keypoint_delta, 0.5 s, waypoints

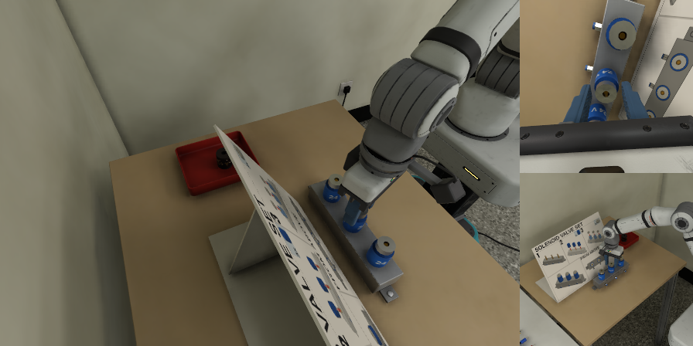R 171 422 278, 0 100 0, -73 1 -68, 40. Base. Camera 514, 1 76 65, 100 -1 0

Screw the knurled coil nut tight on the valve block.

R500500500434500515566500485 B500500500
